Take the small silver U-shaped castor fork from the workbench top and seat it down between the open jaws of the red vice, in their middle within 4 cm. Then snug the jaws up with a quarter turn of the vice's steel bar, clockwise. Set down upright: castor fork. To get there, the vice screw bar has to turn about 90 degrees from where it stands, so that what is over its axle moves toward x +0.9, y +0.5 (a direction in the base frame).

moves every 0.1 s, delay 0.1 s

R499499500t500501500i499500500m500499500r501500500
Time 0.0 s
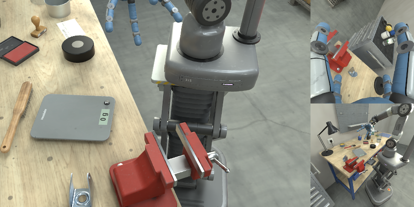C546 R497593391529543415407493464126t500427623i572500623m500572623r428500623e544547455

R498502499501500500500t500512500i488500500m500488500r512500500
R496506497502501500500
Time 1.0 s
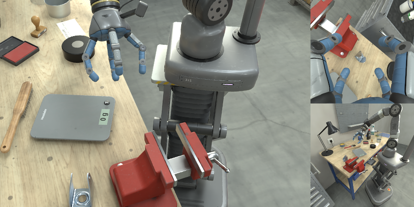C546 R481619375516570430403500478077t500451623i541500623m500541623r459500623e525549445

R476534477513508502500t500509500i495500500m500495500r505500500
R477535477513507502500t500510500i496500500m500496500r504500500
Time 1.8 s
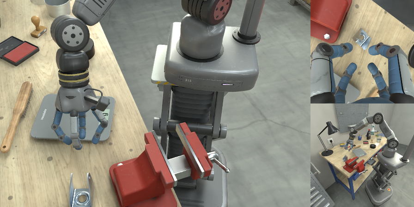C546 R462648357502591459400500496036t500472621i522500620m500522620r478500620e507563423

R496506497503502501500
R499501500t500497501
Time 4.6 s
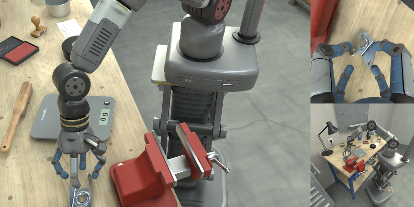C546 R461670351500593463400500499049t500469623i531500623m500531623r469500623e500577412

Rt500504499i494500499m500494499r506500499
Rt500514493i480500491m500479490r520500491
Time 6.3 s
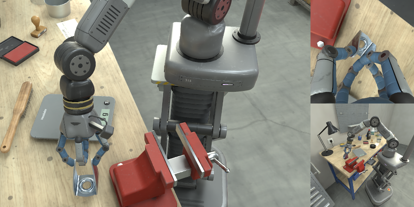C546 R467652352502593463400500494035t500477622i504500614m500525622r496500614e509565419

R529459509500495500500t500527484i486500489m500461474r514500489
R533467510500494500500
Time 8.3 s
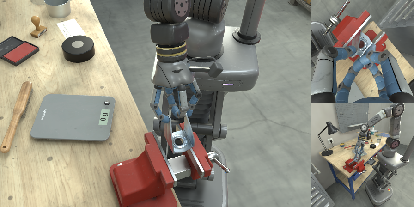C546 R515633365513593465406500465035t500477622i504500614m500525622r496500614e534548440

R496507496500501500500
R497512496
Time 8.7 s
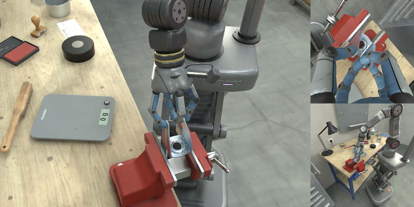C546 R514638363513593465406500466035t500477622i504500614m500525622r496500614e532549436

R499520501
R499521501
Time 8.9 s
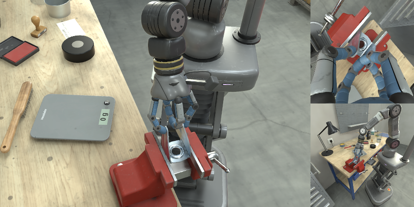C546 R514641363513593465406500467035t500477622i504500614m500525622r496500614e531550435

R500521501
R500516501
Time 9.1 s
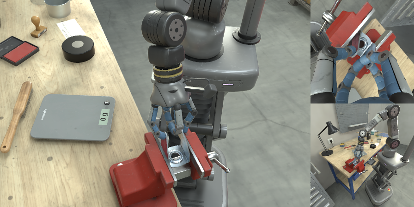C546 R514646363512593465406500467035t500477622i504500614m500525622r496500614e530551432

R499511501
R499508502
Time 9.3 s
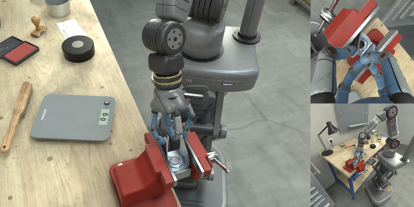C546 R514651363512593465406500467035t500477622i504500614m500525622r496500614e529552429

R500505502t500526486
R500502501
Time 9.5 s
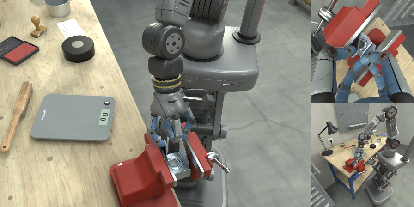C546 R514653363512593465406500467035t500477622i504500614m500525622r496500614e528552428

hold
hold
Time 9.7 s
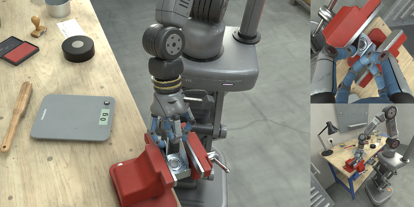C546 R514653363512593465406500467035t500476622i504500614m500525622r496500614e528552428

R499500501t500520490i491500493m500471484r509500493
R499500502t500507497i497500498m500489496r503500498
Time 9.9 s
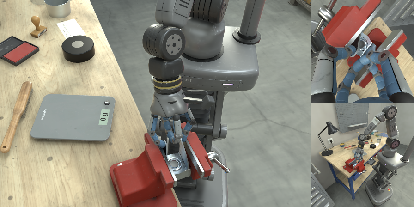C546 R514653363512593465406500467035t500476623i504500614m500525622r496500614e528552428

Rt500499500i501500500m500501500r499500500
R499499503t500497500i503500500m500503500r497500500
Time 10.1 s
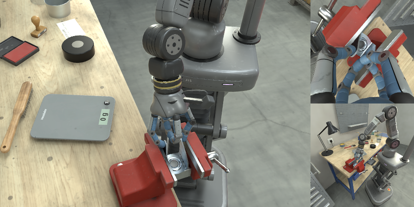C546 R514653363512593465406500467037t500475623i505500615m500525622r495500615e528552428

R499498503t500496500i504500501m500506501r496500501
R499497502t500483500i525500506m500519501r475500506
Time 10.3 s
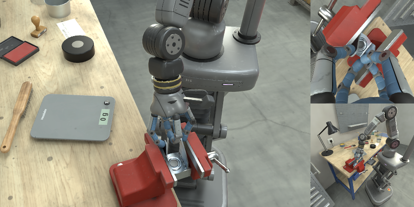C546 R514653363512593465406500467038t500474623i506500615m500526622r494500615e528552429

R499491501t500467499i540500508m500535499r460500508
R502485501t500452496i550500507m500551495r450500507
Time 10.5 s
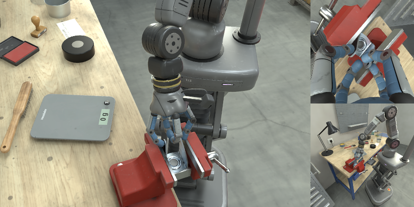C546 R513652364512593465406500467055t500465623i517500619m500534623r483500619e529552430

R512481500500500502500t500467499i543500504m500538497r457500504
R525481498501501505500t500485501i532500500m500518499r468500500
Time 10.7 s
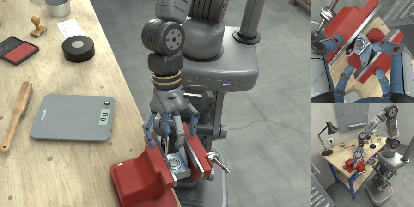C546 R514649364512593465406500467100t500443623i540500624m500556623r460500624e529551431

R540488497503501507500t500498501i518500498m500502501r482500498
R550497496504501509500t500501501m500496502
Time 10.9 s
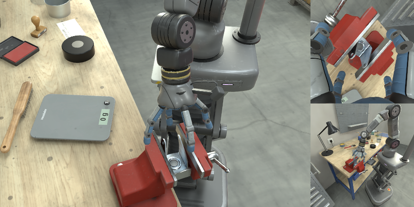C546 R519645363509594466405497468126t500426622i564500625m500576621r436500625e533550434

R554502495504502509500
R554503495503503509500
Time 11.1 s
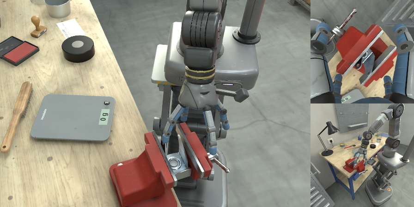C546 R533645362500595470406489468126t500427623i571500623m500574622r429500623e539550433

R551508496504503511500i501500500r499500500
R545515496504502511500
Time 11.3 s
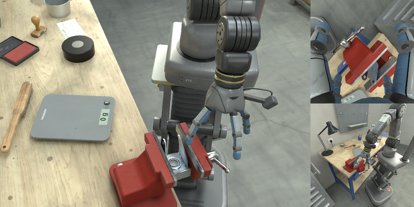C546 R544646360491596472406483470126t500427623i572500623m500573623r428500623e544551430

R531526497504502510500
R517535498503502508500
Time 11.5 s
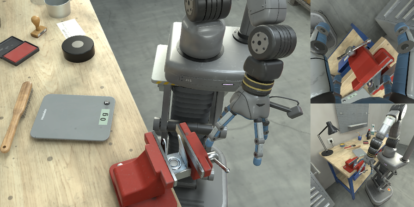C546 R551649359484596475408477470126t500427623i573500623m500573623r427500623e547552427

R505537499503502506500
R499534500502501505500
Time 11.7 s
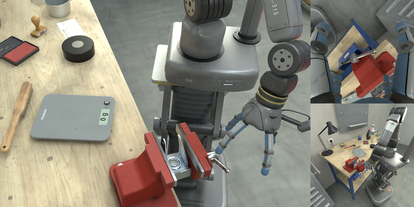C546 R556659359476595479409470471126t500427623i573500623m500573623r427500623e554559417

R498525501501501503500
R499516501
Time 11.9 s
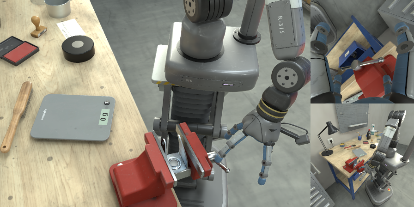C546 R555666359472594481410467471126t500427623i573500623m500573623r427500623e556562413

R499507501
hold
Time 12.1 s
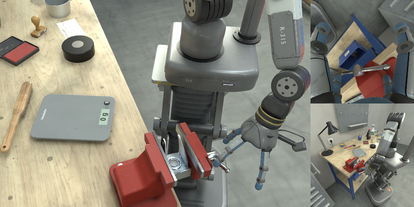C546 R555669358472594481410467471126t500427623i573500623m500573623r427500623e556563412

hold
hold
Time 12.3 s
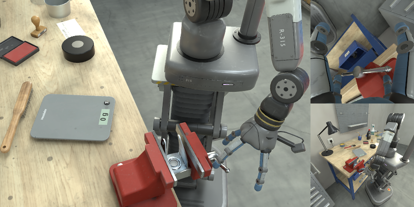C546 R555670359472594481410467471126t500427623i573500623m500573623r427500623e556563412

R503502501
R507507500
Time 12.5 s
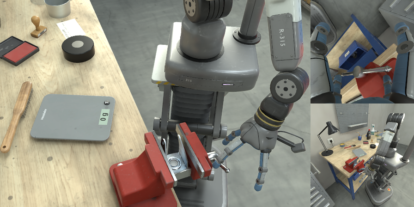C546 R556670359472594481410467471126t500427623i573500623m500573623r427500623e557564411

R507512497
R504516494
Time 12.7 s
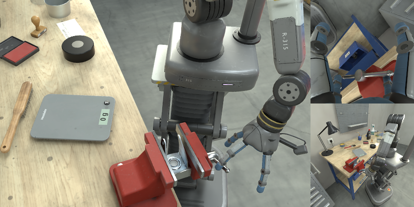C546 R558673358472594481410467471126t500427623i573500623m500573622r427500623e558566410

R502518494
R502519496m500496502
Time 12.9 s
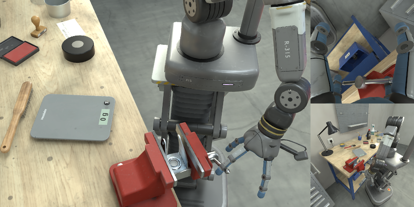C546 R558677356471594481410467472126t500427623i573500623m500577621r427500623e559569407

R501520499m500495503
R499520502m500493504
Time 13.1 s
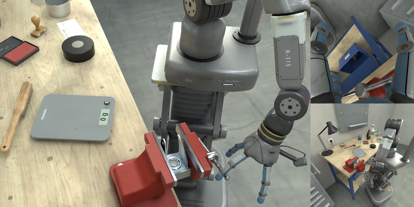C546 R559680356471594481410467471126t500427623i573500623m500578620r427500623e560570406

R498520506m500491505
R498519509m500489505
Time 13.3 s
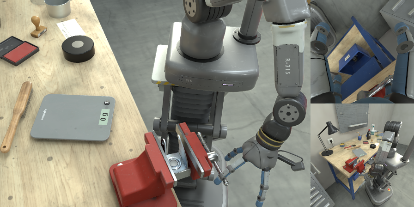C546 R558686356471594480410466471126t500427623i573500623m500579620r427500623e561574403

R497518512m500488505
R497517514m500487505
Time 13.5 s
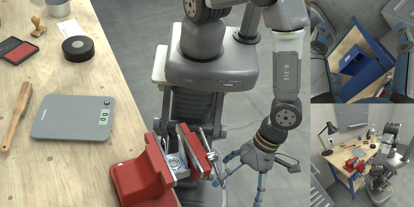C546 R558690357472594480411467470126t500427623i573500623m500578621r427500623e562576401

R497513515m500487505
R498509514m500487505
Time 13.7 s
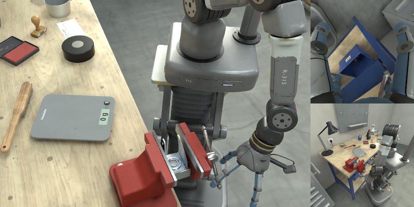C546 R557693360472594481410467470126t500427623i573500623m500576622r427500623e562577401

R500504510m500487505
Rm500486505
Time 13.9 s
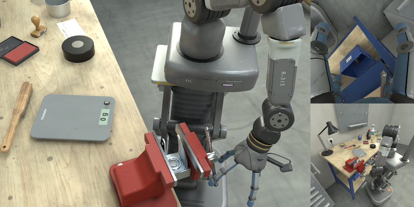C546 R557694361472594481410467470126t500427623i573500623m500576622r427500623e562578400

hold
hold
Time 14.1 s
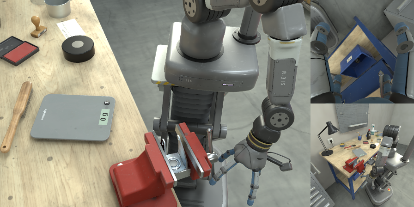C546 R557694362472594481410467471126t500427623i573500623m500572624r427500623e563578400

R500498501m500490503
R501494500
